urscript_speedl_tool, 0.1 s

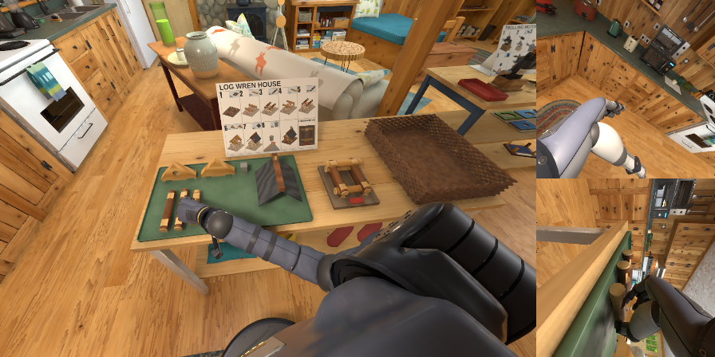R -262 594 382, -16 59 79, -99 -11 -13, 18, tips 15 24 124, 15 71 126, 7 43 74, -10 40 66, -22 39 60. L -579 115 17, -46 45 76, 74 -28 61, 96, tips 15 12 123, 21 -106 124, 4 -106 125, -13 -107 122, -28 -104 102. Base. Head -36 48. Camera 621, -1 76 65, 100 1 0

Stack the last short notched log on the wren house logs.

speedl(in_tool([0.010, 0.005, 0.015, 0.00, 0.00, 0.00]), a=5) # right
rq_move(206) # right
set_thumb([0.000, 0.000, 0.000]) # right
set_index([0.000, 0.000, 0.000]) # right
set_middle([0.000, 0.000, 0.000]) # right
set_ring([0.000, 0.000, 0.000]) # right
set_little([0.000, 0.000, 0.000]) # right
speedl(in_tool([0.000, 0.000, 0.000, 0.00, 0.00, 0.00]), a=5) # left
rq_move(0) # left
set_thumb([0.000, 0.000, 0.000]) # left
set_index([0.000, 0.000, 0.000]) # left
set_middle([0.000, 0.000, 0.000]) # left
set_ring([0.000, 0.000, 0.000]) # left
set_little([0.000, 0.000, 0.000]) # left
set_base([0.000, 0.000, 0.00])
set_head([0.00, 0.00])
